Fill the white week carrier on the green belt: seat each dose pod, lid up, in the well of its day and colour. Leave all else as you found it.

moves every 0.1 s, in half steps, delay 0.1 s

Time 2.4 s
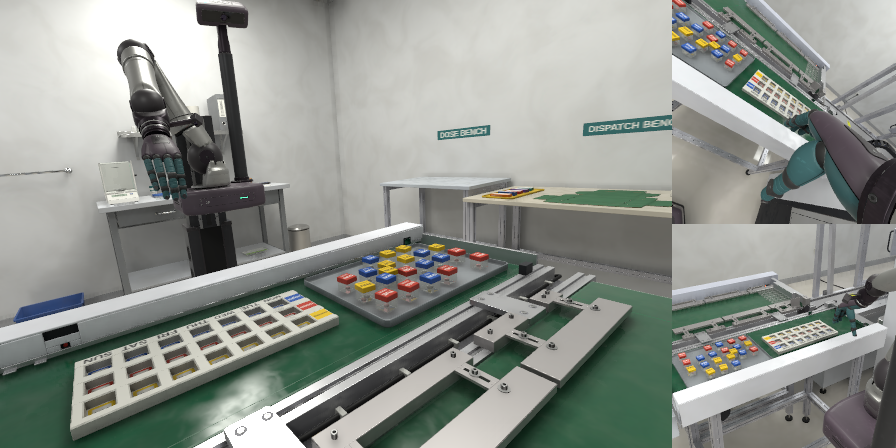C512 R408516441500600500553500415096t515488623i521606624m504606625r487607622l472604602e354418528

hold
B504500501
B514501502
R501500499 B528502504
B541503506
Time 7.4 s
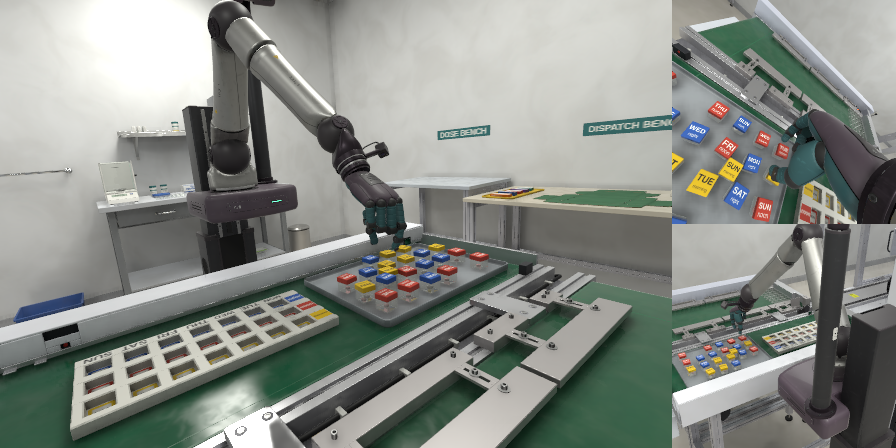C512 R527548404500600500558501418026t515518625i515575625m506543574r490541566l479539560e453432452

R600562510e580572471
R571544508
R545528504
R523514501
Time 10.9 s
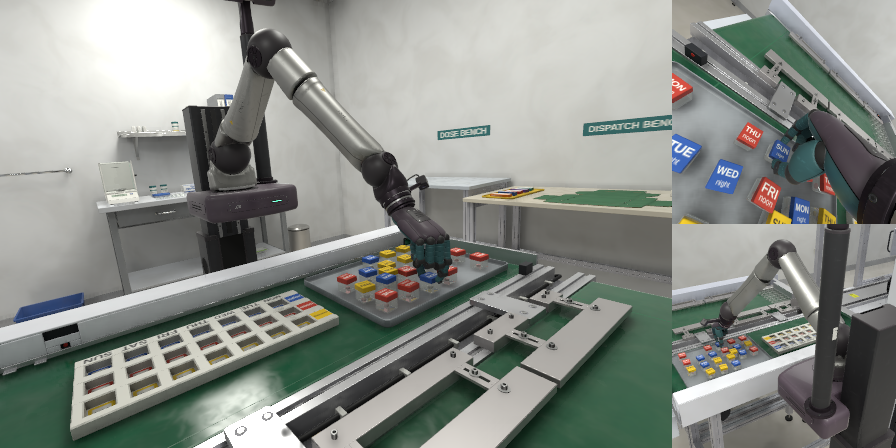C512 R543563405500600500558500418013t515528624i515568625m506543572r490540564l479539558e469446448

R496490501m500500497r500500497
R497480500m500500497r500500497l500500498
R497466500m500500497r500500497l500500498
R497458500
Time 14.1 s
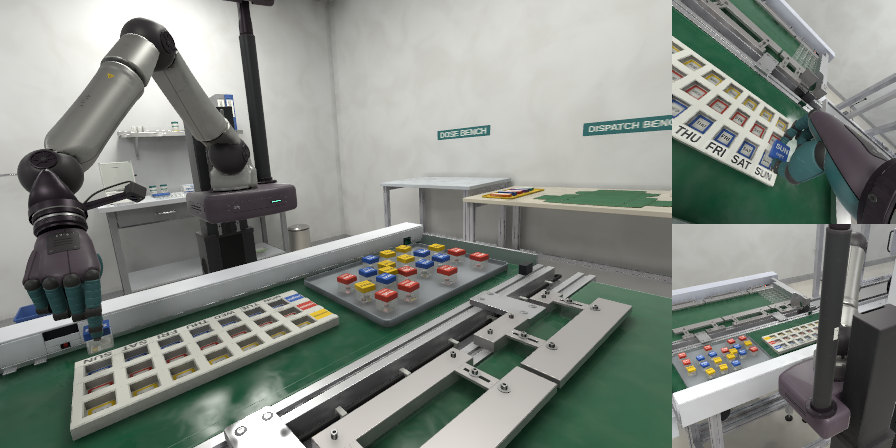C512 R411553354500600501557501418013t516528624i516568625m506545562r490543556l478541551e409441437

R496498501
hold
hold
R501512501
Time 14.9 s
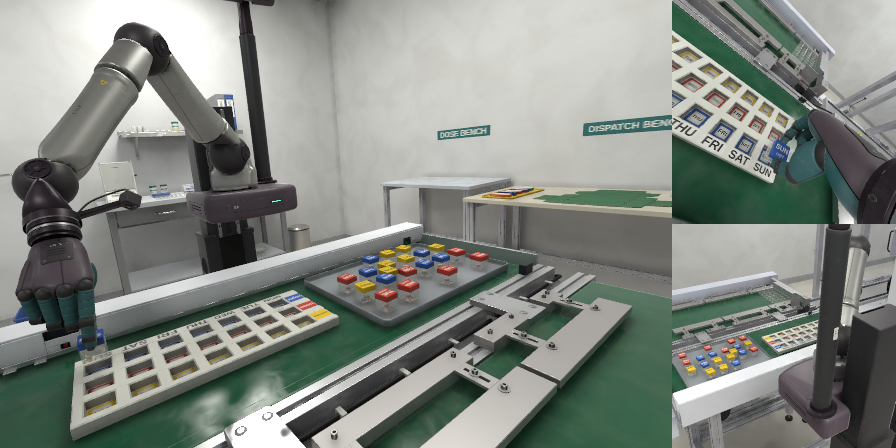C512 R411558354500600500557500418013t516528624i516568625m506545562r490543556l478541551e405444435

R503526503499498501500
R500518503
R500514503
hold
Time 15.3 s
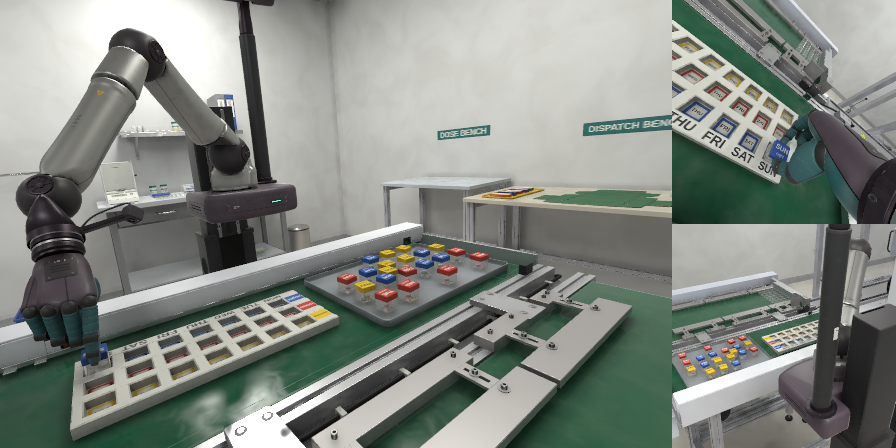C512 R411563354500600500558500418013t516528624i516568625m506545562r490543556l478541551e404446433

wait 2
Rt501507498i501493498
Rt501500500i500499500
Rt500498500i500502500
Rt500497500i500504500
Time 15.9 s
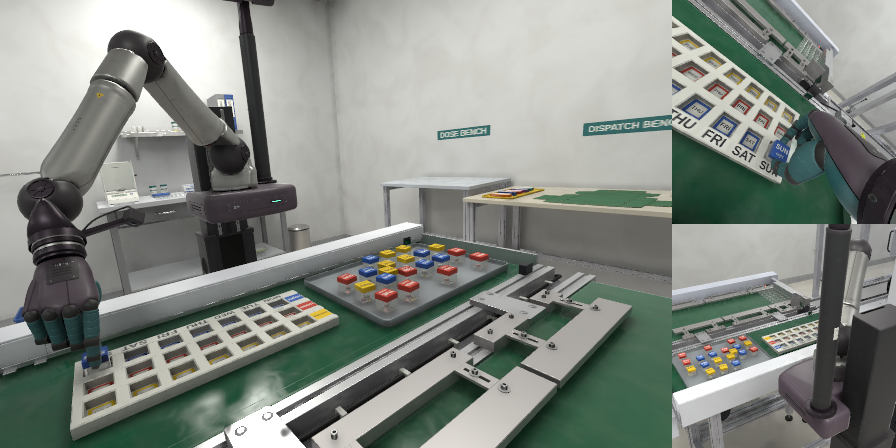C512 R411563354500600500558500418016t516526624i516569625m506545562r490543556l478541551e404446433

hold
Rt500497500m500500501r500500501
R500492503i499500500m500499505r500498503l500499504
R501482501t499498500m500499506r500498506l500499503
R505470506m500500506r500499504l501497504
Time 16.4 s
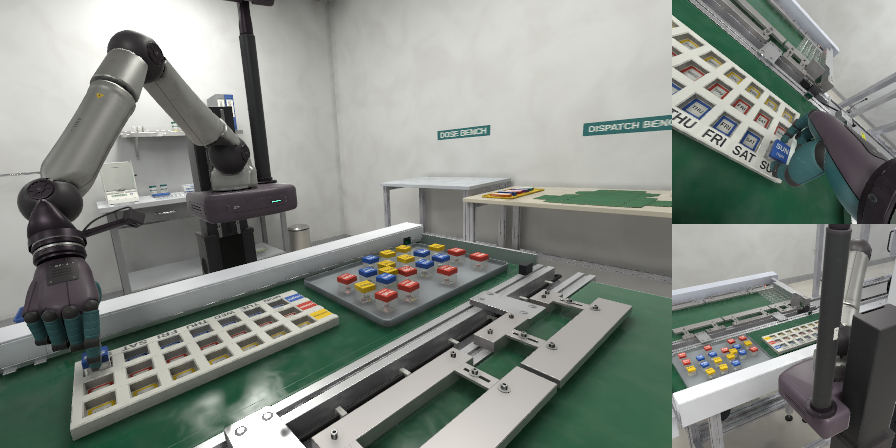C512 R411563354500600500558500418020t516523624i515572625m506544566r490541558l478541553e404446434

R514460512500502500500m500500506l501499504
R532460525m500499505r500500502l500500504
R555466538500502500500
R583478556500502500500m500500502r500500502l500500502e522456535
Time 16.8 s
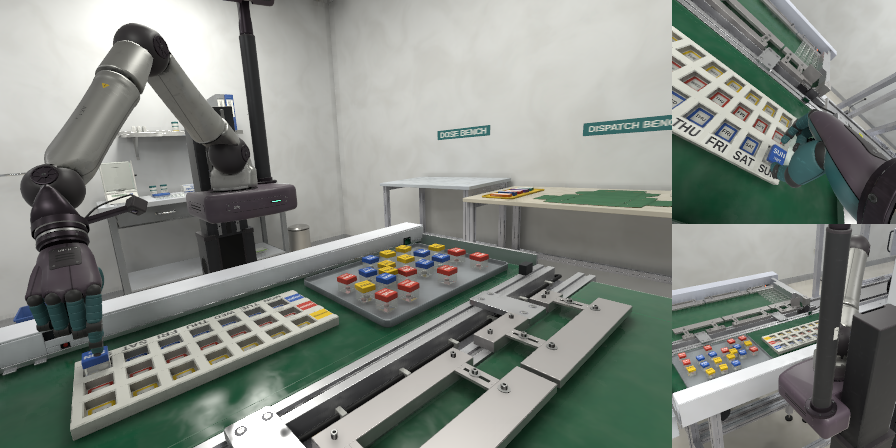C512 R414557356500600500557500418020t515522624i515572625m506543573r490541563l478539558e408440437

R608488571500504500500r500500502e519456537
R624496581r500500502
R632500587500504500500r500500502
R617502580
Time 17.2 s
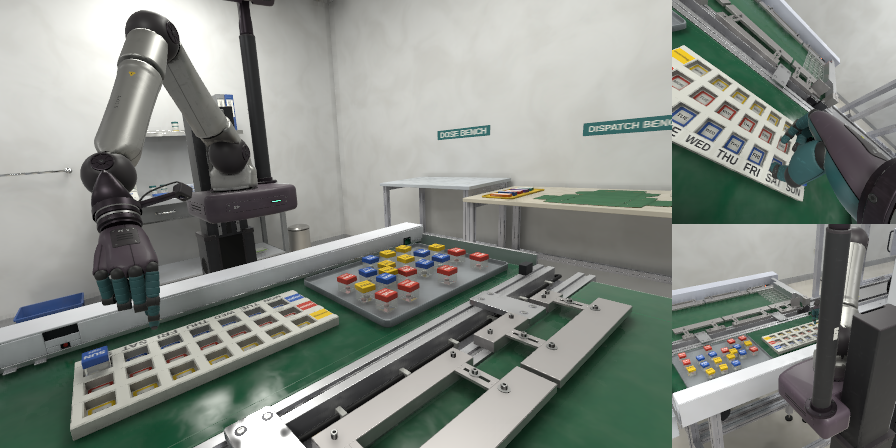C512 R433555368500600499555500417020t515522624i515572625m506543574r490541565l478539560e411433444

R589500562
R561502547e439514500
R550504538501500499500e398538494
R544502535501502499500e394548490
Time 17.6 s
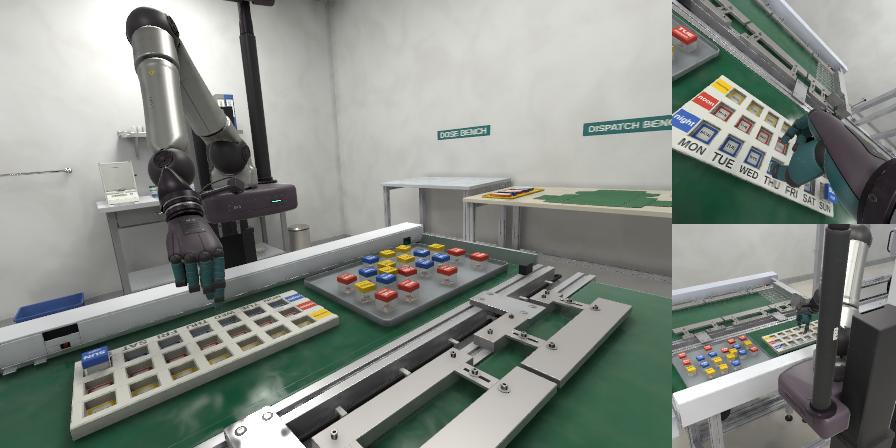C512 R449556378499600500555500416020t515522624i515572625m506544574r490541566l478539560e402434445

R544496530e425542491
R567496542e459538483
R599500564500502500500e487538471
R622500580e514538459
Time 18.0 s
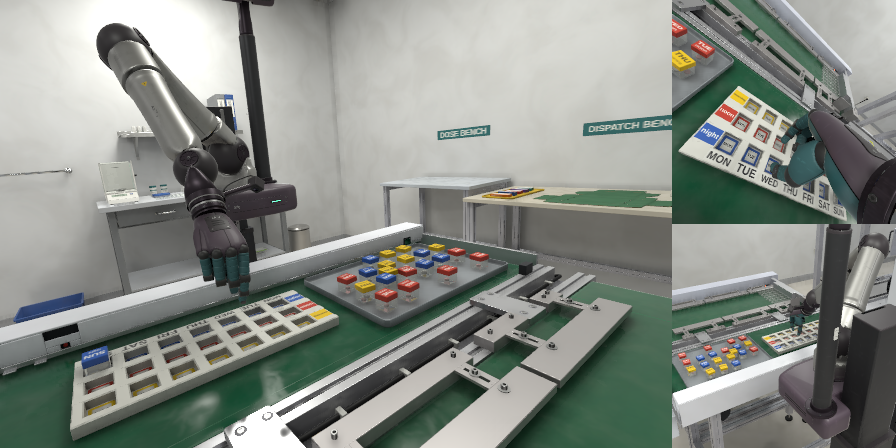C512 R458556385500600500554500416020t515522624i515572625m506544574r490541566l478539560e392441442

R633500586499504499500e542536452
R633502586e565532450
R633502589499504499500e584530449
R632502590e599528453
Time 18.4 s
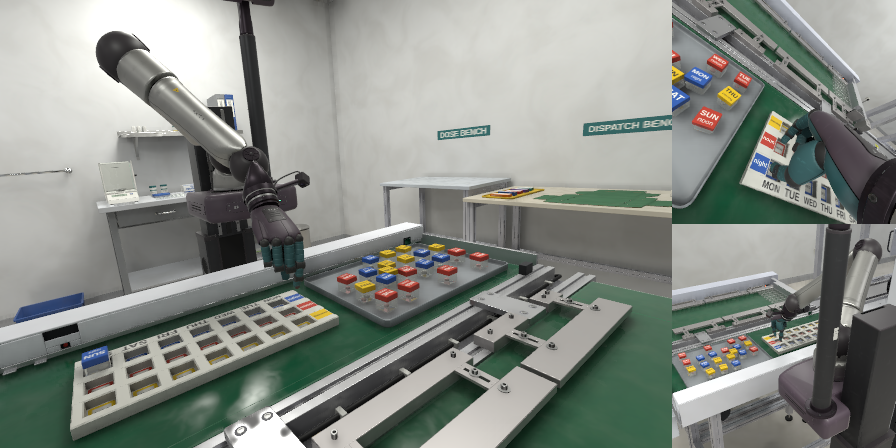C512 R482556399500600500552500414020t515522624i515572625m506544574r490541566l478539560e401447434

R632504590500504500500e614530458
R621504581e613528468
R604502569500504500500e603526477
R576500555
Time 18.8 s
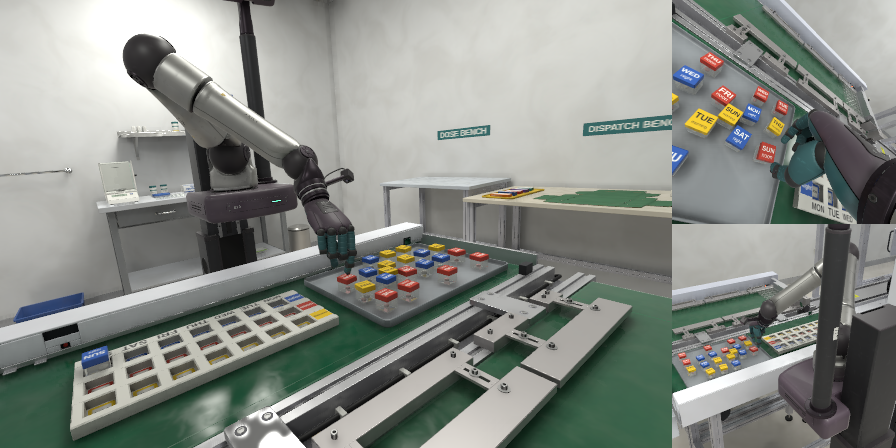C512 R504557413500600500550500413020t515522624i515572625m506544574r490541566l478539560e420452427

R551500537500502500500
R528500521
hold
hold
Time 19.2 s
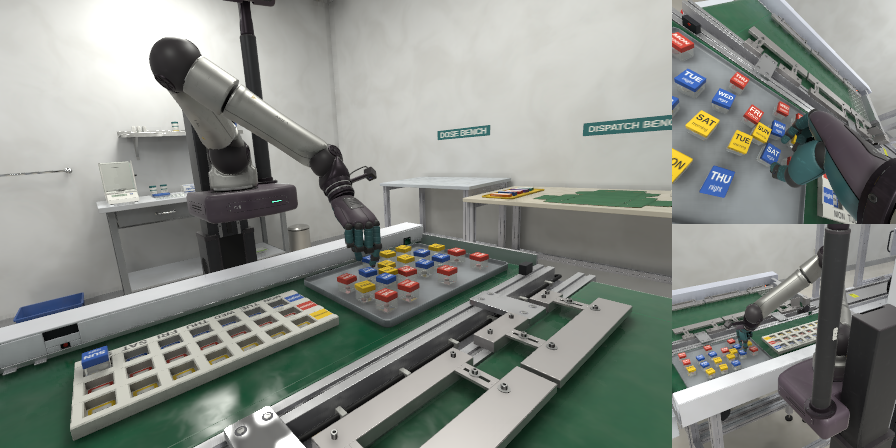C512 R513557420500600500549500413020t515522624i515572625m506544574r490541566l478539560e427453426

hold
R499514501t500497500i500503500
R499526501t500496500
R499534501t500497500
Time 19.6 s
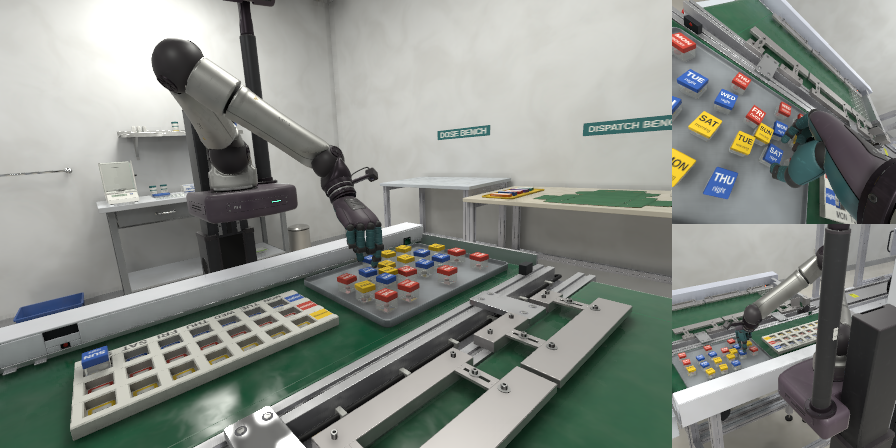C512 R514560420500600500549500413025t515519624i515574625m506544574r490541566l478539560e428455426

R497528500
R497518500
hold
hold
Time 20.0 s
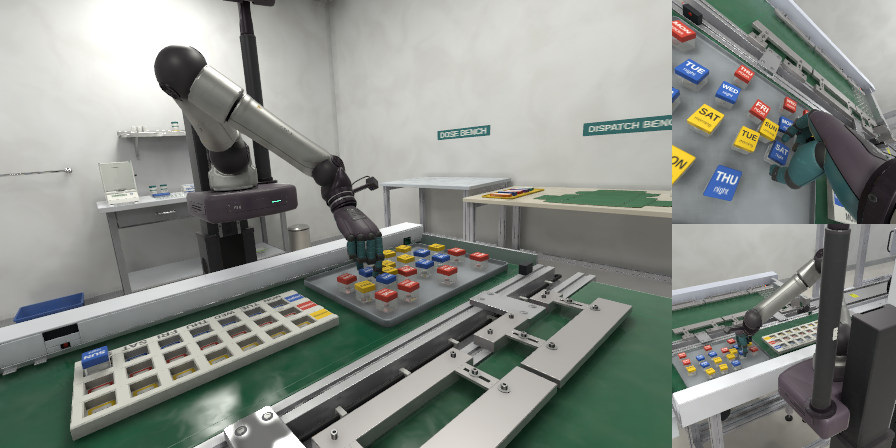C512 R513563419500600500549500413025t515519624i515575625m506544574r490541566l478539560e429458424

hold
hold
hold
R500500503
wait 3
Rt500506500i500496500
hold
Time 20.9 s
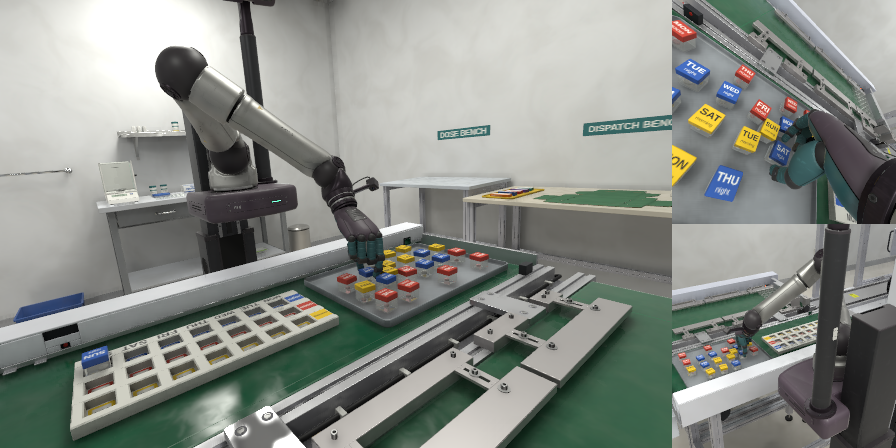C512 R514564420500600500549500413024t515520624i515574625m506544574r490541566l478539560e429458424

Rt500505500i500495500
Rt500504500i500496500
Rt500504500i500496500
Rt500504500i500495500
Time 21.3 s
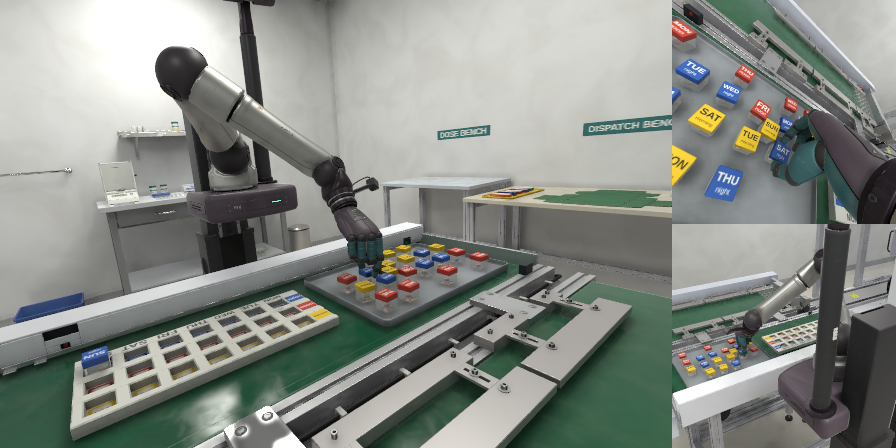C512 R514564420500600500549500413016t515526624i515569625m506544574r490541566l478539560e429458424

Rt500501500i500498500
Rt501507498i501493498m500500498r500500498l501500499
Rt501512496i502488496m500500497r500500497l501500497
Rt501514496i502487496m500500497r500500497
R499498501i502487497m500500497r500500497l501500497
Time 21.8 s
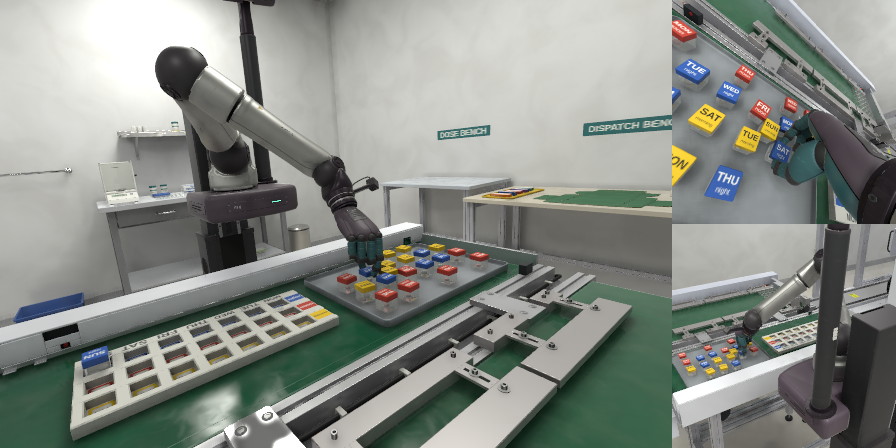C512 R514564420500600500549500413013t515527624i516567625m506544571r490540563l479539557e429458424

R499490501i501487497m500500497r500500497
R499482501m500500497r500500497l500500498
R499468501m500500497r500500497l500500498
R496458501
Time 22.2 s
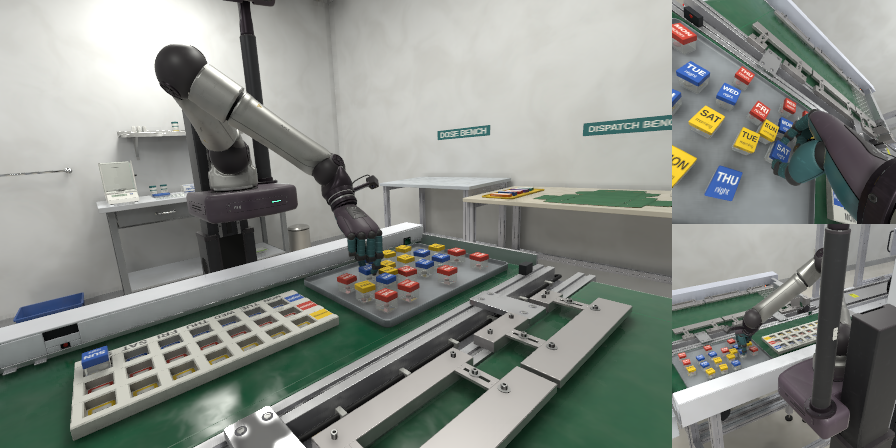C512 R514561420500600500549500413013t515527624i515567625m507544567r490540560l479539554e429456425

R487454495m500500497r500501497l500501498e476470515
R475458485
R453468470500498500500m500500497l500501498
R428478455500496500500
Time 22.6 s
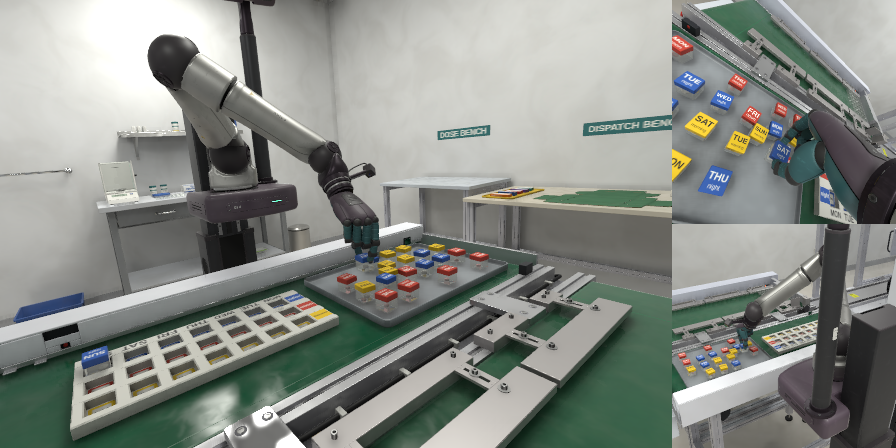C512 R509554416500600500550500413013t515527624i515567625m507544564r490541557l479541552e423450428

R401488439m500501498r499501499l500501499
R379494424500496500500e389478531
R367498417500496500500e384482538
R362500415500496500500
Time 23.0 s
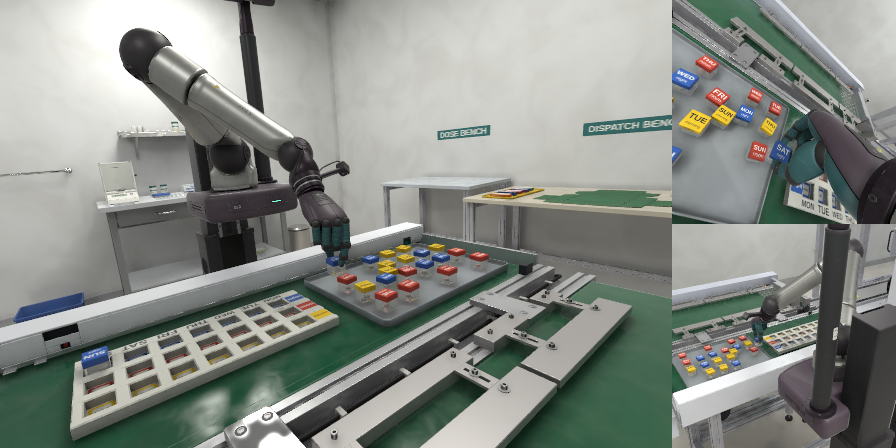C512 R491553405500600500552500414014t515527624i515567625m507545562r490542556l478541551e405446433

R362500415500496500500
R362500415500496500500
R362500415500496500500
R364502417500494500500
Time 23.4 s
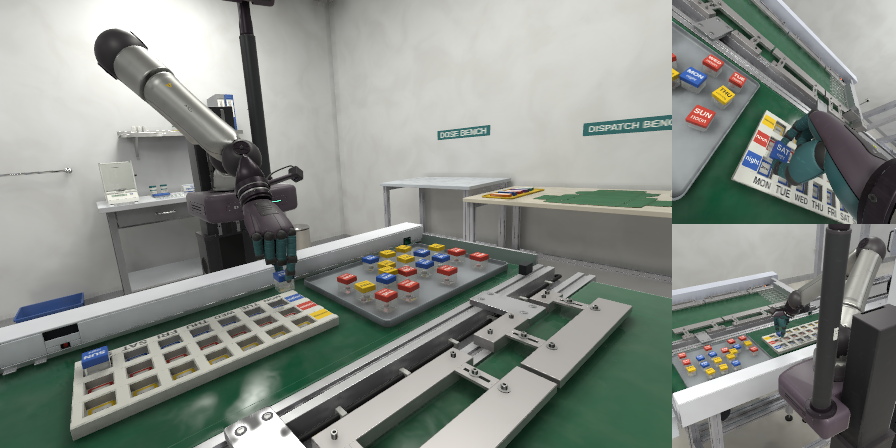C512 R464553388500600501554501416014t515527624i515567625m507545562r490542556l478541551e391442442

R375500423e479480531
R389498429497496500500e444516520
R394498432e395562514
R386500429499496499500
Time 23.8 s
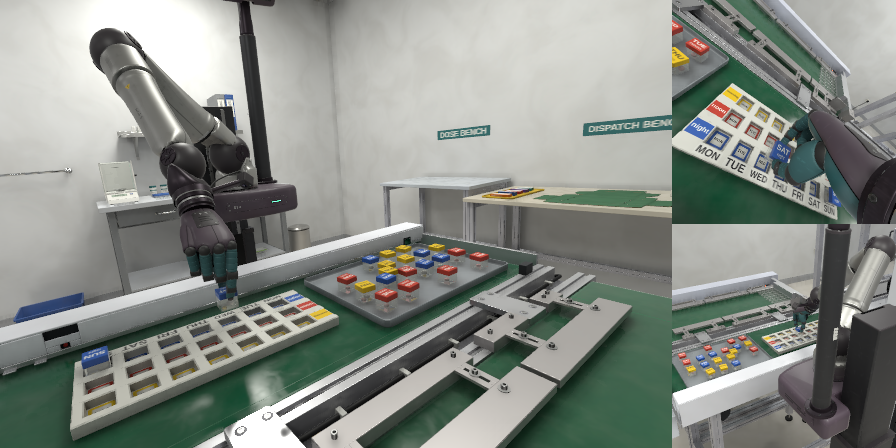C512 R446553377500600500556500417014t515527624i515567625m507545562r490542556l478541551e382444446

R378498426500496500500
R386498432500494500500
R405500444e423594518
R433500461499494501500e450566514
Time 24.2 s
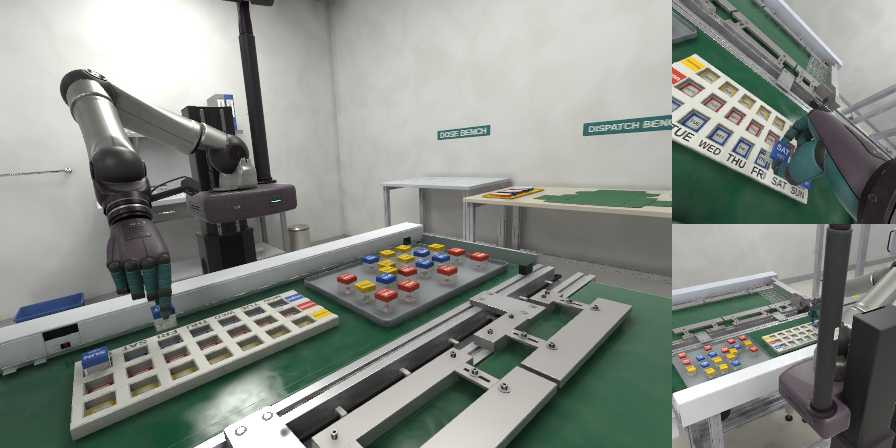C512 R426553365500600500558500418014t515527624i515567625m507545562r490542556l478541551e362462450

R458500476
R479498490
hold
hold
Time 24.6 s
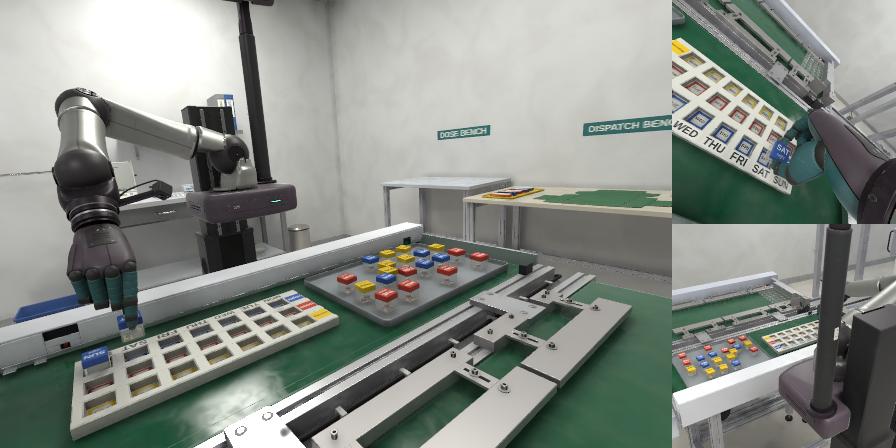C512 R421553361500600500559500419014t515527624i515567625m507545562r490542556l478541551e359467451

hold
hold
hold
R504498504
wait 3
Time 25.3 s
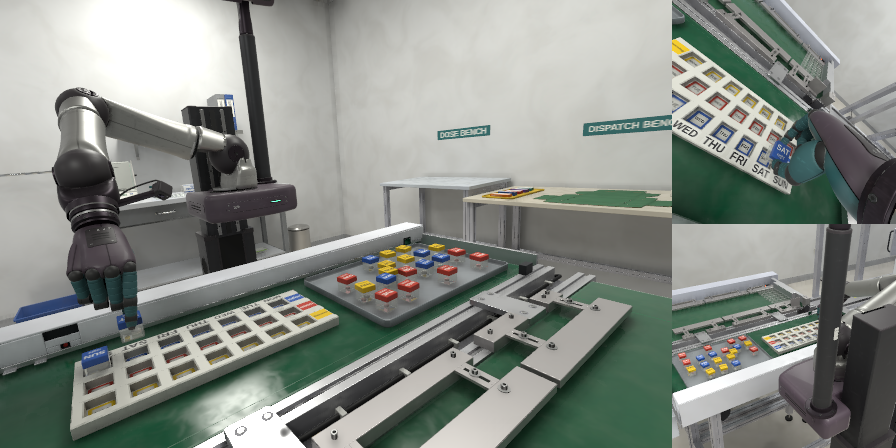C512 R421554362500600500559500419014t515527624i515567625m507545562r490542556l478541551e359467451

R501512501
R501526501
R500536500
R500536500
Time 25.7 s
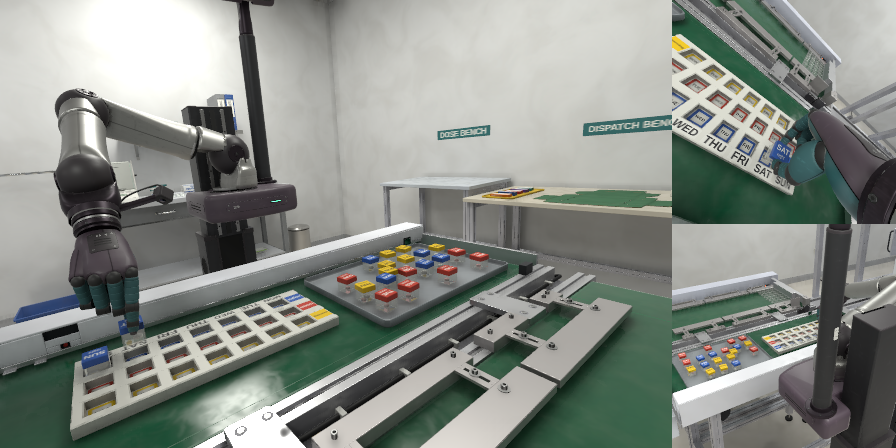C512 R421558361500600500559500419014t515527624i515567625m507545562r490542556l478541551e359468450

R499532501
R500524503499502499500
R500518503
R500514503
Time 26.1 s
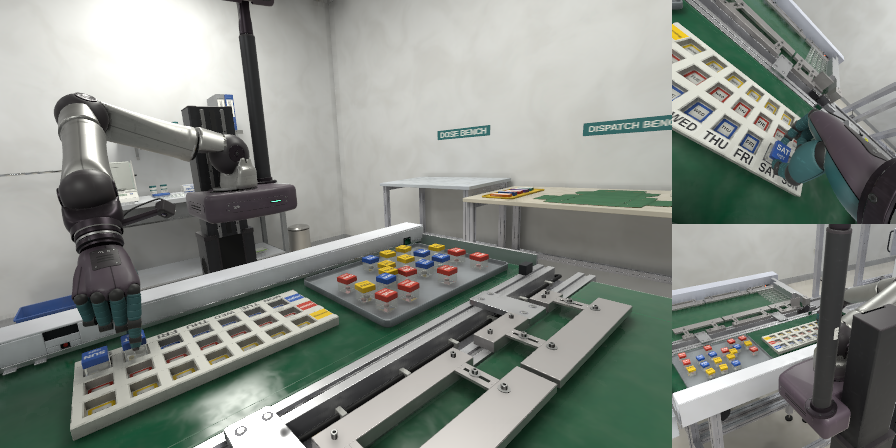C512 R421562361500600500559500419014t515527624i515567625m507545562r490542556l478541551e359471448

R501508501500500500500
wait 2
Rt500510498i502490498r500501500
Rt500503499i501497499
Rt500499500i500501500r500499500
Rt500497500i499503500r500499500
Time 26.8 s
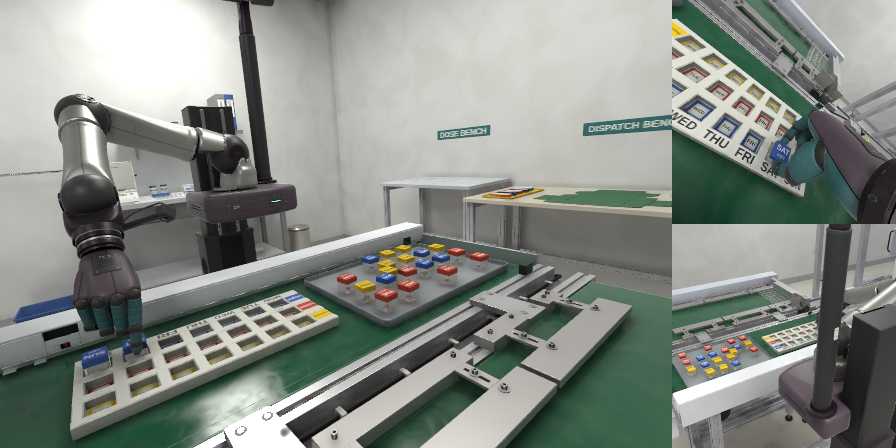C512 R421563361500600500558500419015t515526624i515568625m507545562r490542556l478541551e359471448

hold
Rt500498500i500502500
R500496503m500499503r500499502l500499501
R501486501t500498500m500499506r500499504l500499503
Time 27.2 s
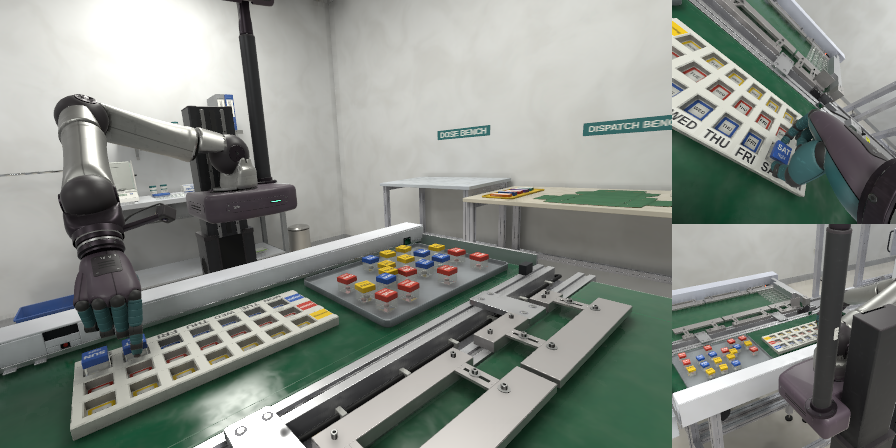C512 R421564361500600500559500419019t515523624i515571625m507544564r490541558l478541552e359471448

R503476503i500501500m500500506l501497504e496494507
R511464509m500500506r500500506l501499505
R521460516500498500500m500500506
R540464531m500499504r500500504l500501503
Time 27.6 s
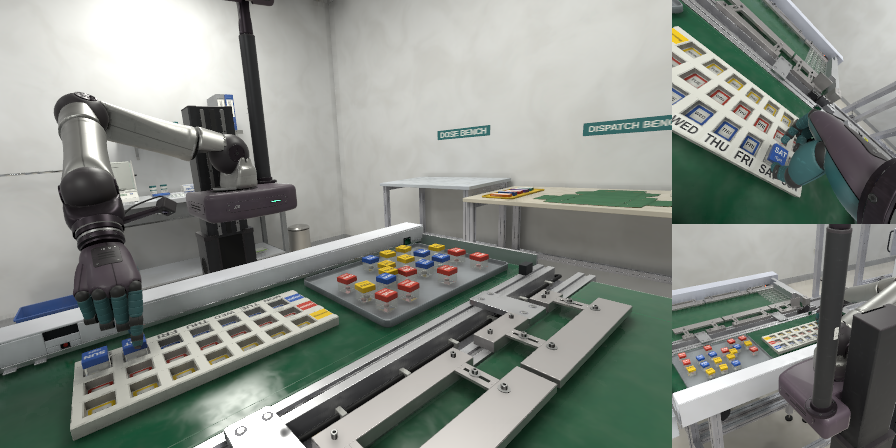C512 R423558363500600500559500419020t515522624i515572625m507544572r490540564l479539557e360468449

R562472546500496500500m500500502l500500502
R590482563m500500501r500500502e554424490
R610492575500496500500r500500501e581412481
R617498580e611398478
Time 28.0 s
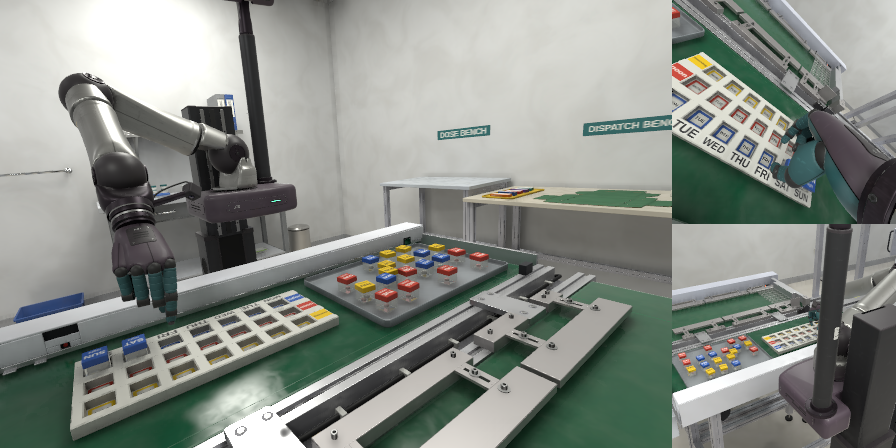C512 R436555371500600500560500420020t515522624i515572625m507543574r490540566l478539559e368456448

R617500580e639392478
R608500577500498500500e624418482
R603500574501496499500e574464482
R601500572e533502480
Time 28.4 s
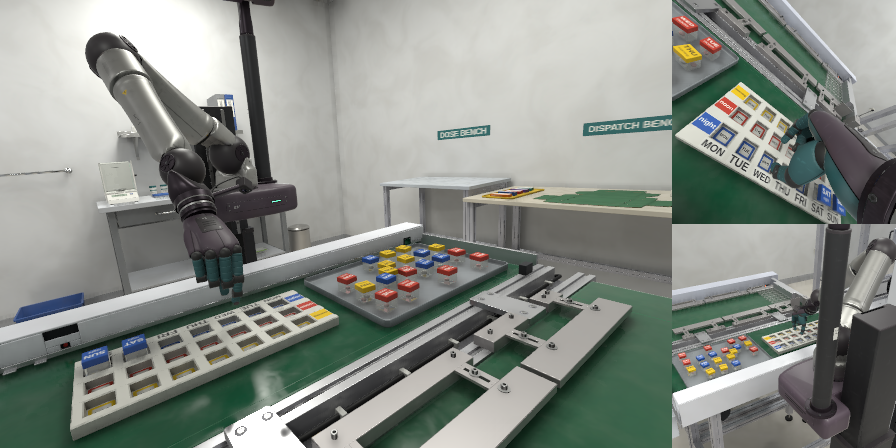C512 R456555384500600500562500421020t515522624i515572625m507543574r490540566l478539559e388441444

R607500575501498499500e518524469
R617500580500498500500e525532460
R624500581e540534452
R625500583499496499500
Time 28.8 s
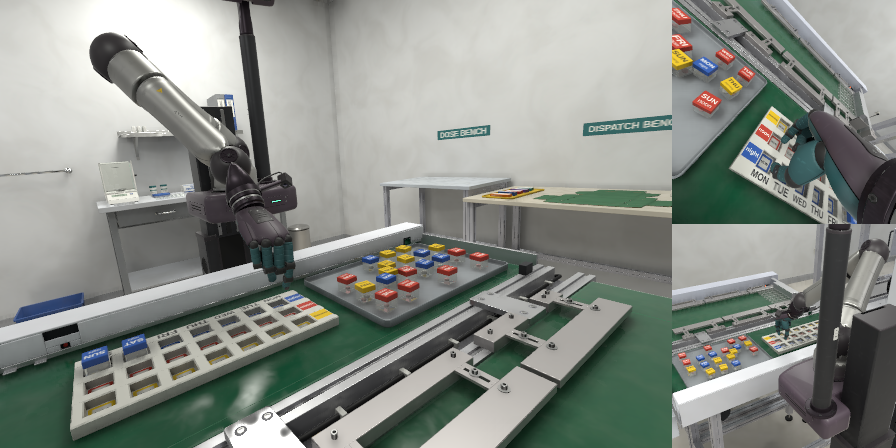C512 R476556397500600500563500422020t515522624i515572625m507543574r490540566l478539559e393446438

R624500584
R622500586499496499500
R622500586
R624500584500496500500
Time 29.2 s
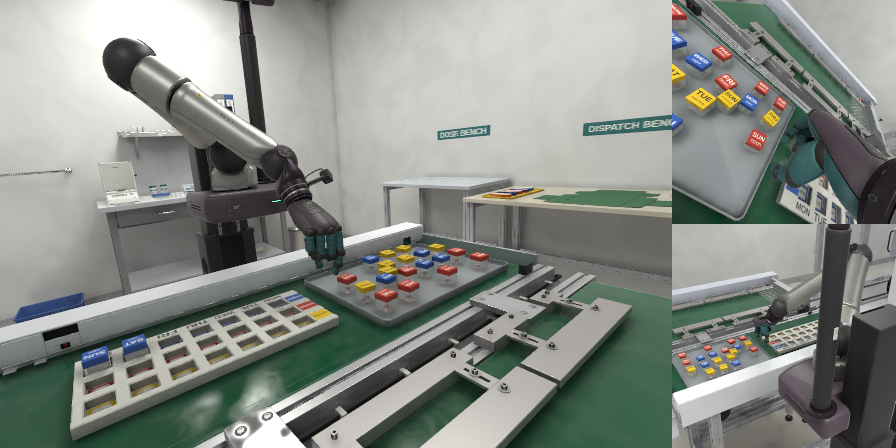C512 R501556413500600500565500424020t515522624i515572625m507543574r490540566l478539559e406452429

R625500586
R624502584500496500500
R622502586
R622502586500496500500e629532497
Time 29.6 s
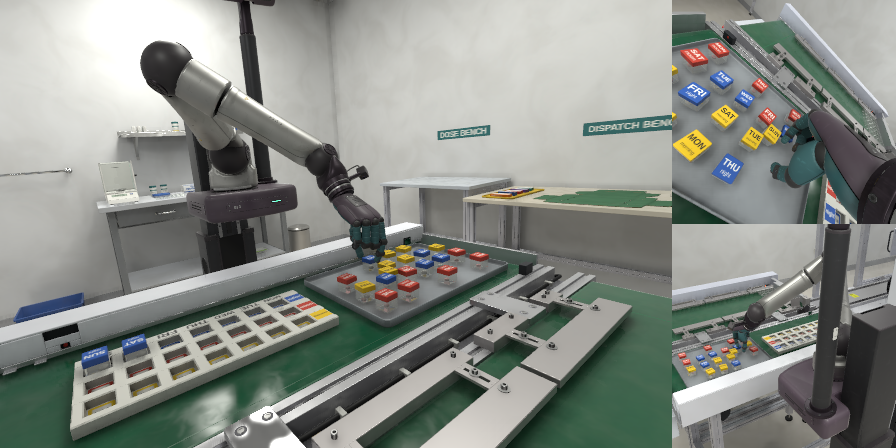C512 R520557426500600500566500425020t515522624i515572625m507543574r490540566l478539559e428456425

R622502586e629536505
R618502581500496500500e623536513
R604500572e607530520
R583500559499496499500e586524521
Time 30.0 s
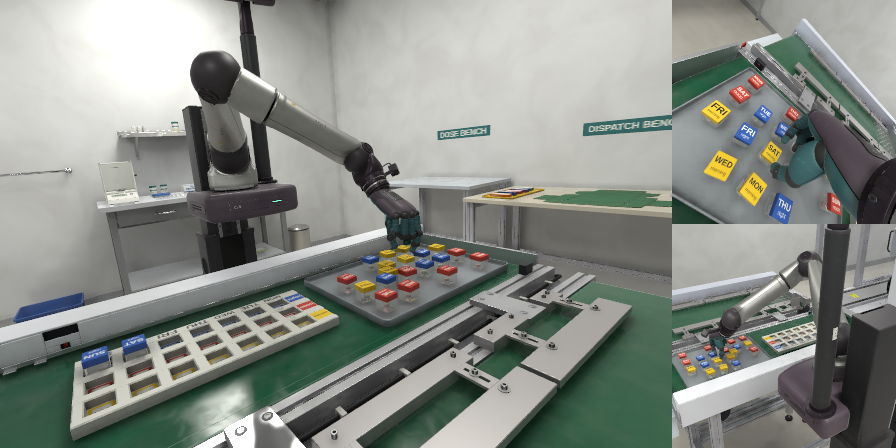C512 R541557440500600500568500426020t515522624i515572625m507543574r490540566l478539559e450462427

R557498543e560518517
R536498526
hold
hold
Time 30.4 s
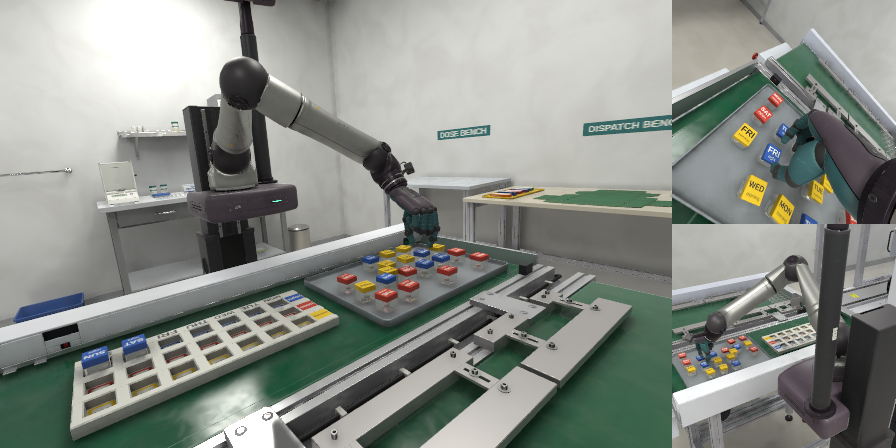C512 R550557446500600500568500427020t515522624i515572625m507543574r490540566l478539559e458464429

R499498501
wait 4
R494498500
R493498498
hold
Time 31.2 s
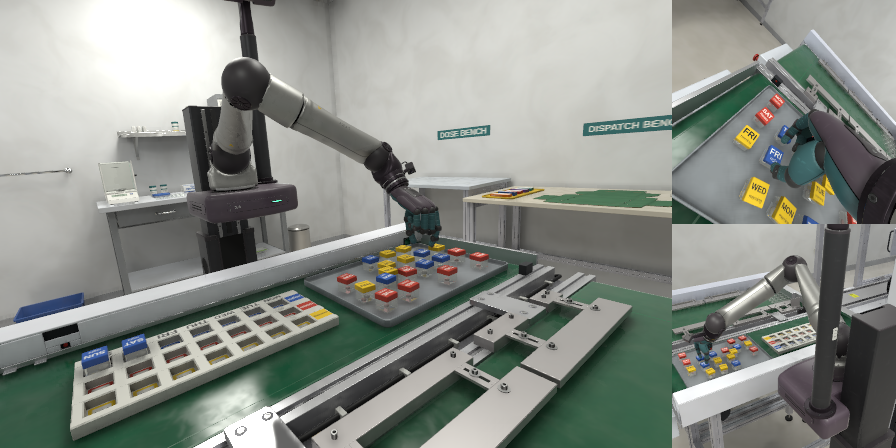C512 R550557446500600500568500427020t515522624i515572625m507543574r490540566l478539559e458464429

hold
hold
R497512500500498500500t500496500i500503500
R497526500
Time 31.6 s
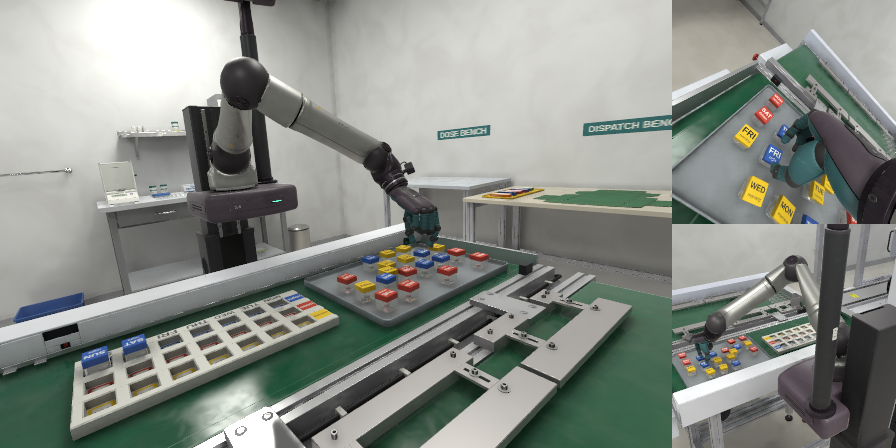C512 R549558446500600500569500427022t515521624i515573625m507543574r490540566l478539559e458464429

R497532500
R497528500
R496518501
R496508501
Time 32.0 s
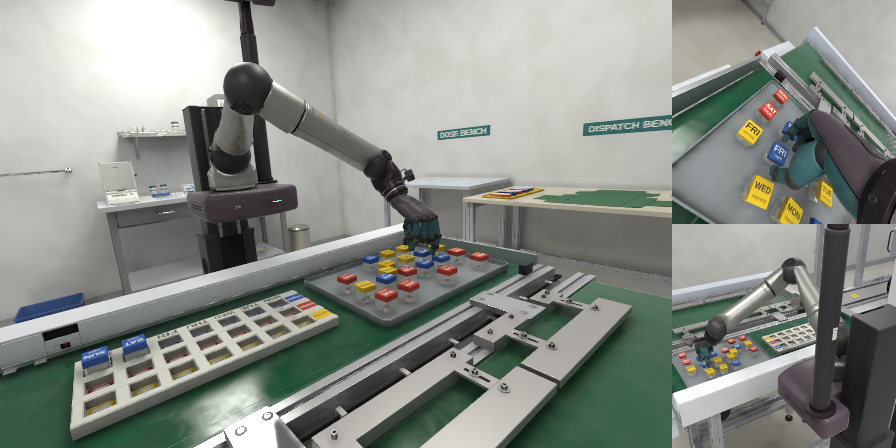C512 R549563445500600500569500428026t515518624i515575625m507543574r490540566l478539559e459467429

hold
hold
Rt500505500i500495500
hold
Rt500505500i500495500
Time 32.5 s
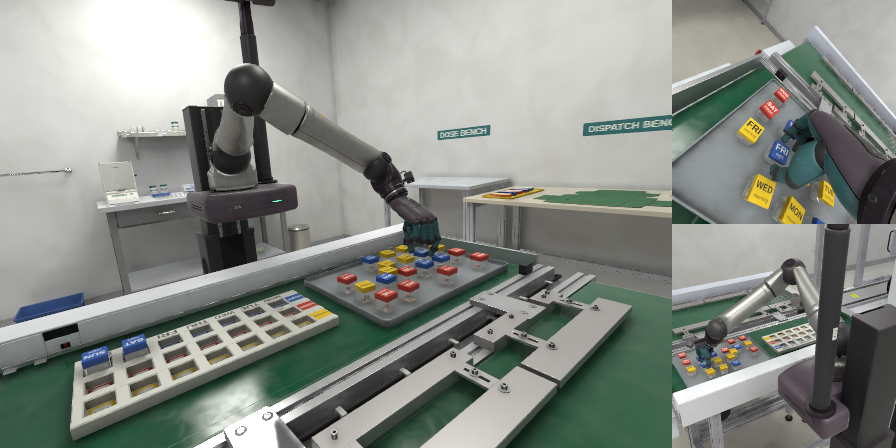C512 R549563445500600500569500428020t515522624i515571625m507543574r490540566l478539559e459467429

Rt500503500i500495500
Rt500503500i500495500
Rt500503500i500495500
Rt501500500i500499500
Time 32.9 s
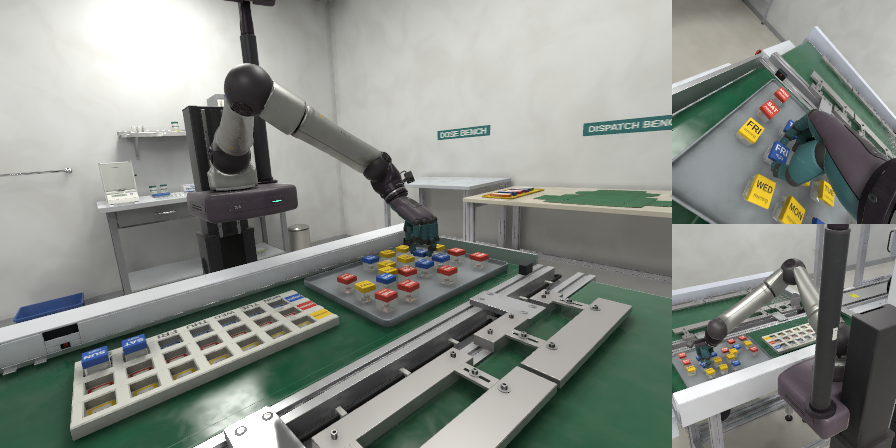C512 R549563445500600500569500428016t515525624i515567626m507543574r490540566l478539559e459467429

Rt501505499i501494498m500500499r500500499
Rt501511498i502489497m500500497r500500497l501500497
Rt501514497i502487496
Rm500500497r500500497
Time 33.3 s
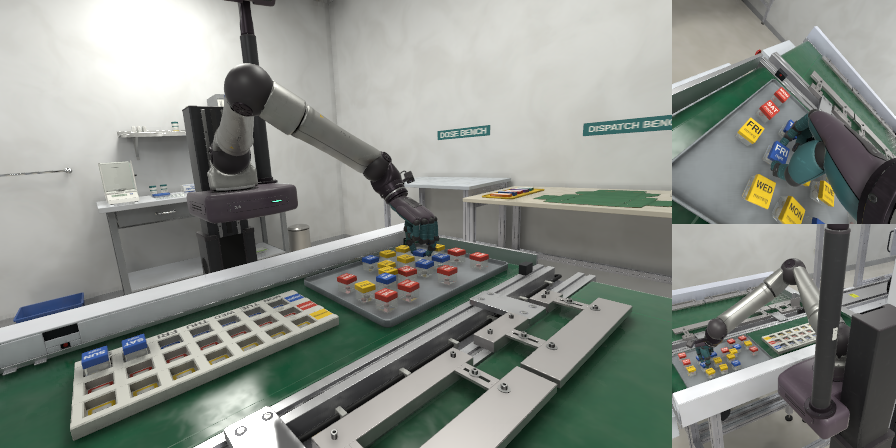C512 R549563445500600500569500428014t515525624i515565625m507543571r490540563l479539556e459467429

R497490500t501514497i502487497m500500497r500500497l501501498
R497482500m500500497l501501498
R497466500m500500497r500500497l500500498
R497458500i501486496m500500497l500500498e484480501
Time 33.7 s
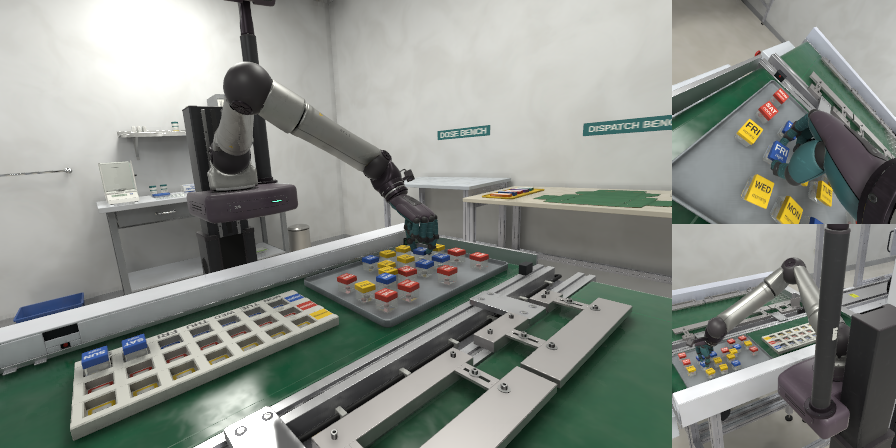C512 R549560445500600500569500428014t515526624i516566625m507544567r490540560l479540554e459465429

R489454494m500500497r500501497l500500498
R476458487
R455466473500502500500m500501498r500501498l500501499
R433478458501504501500
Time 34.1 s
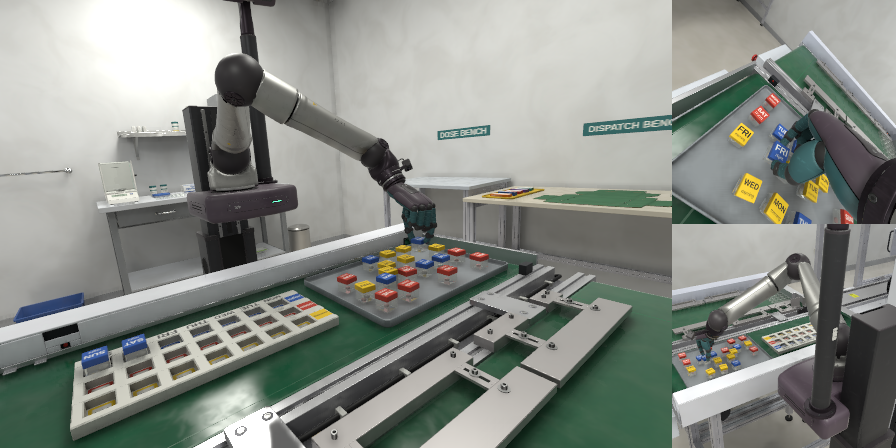C512 R544553442500600500569500427014t515526624i515566625m507544564r490541557l479541552e453461429

R407488439e406474482
R387494427500504500500m500501499r499501499l500501499e386476481
R375498420500506500500e374476487
R372498420e371474498
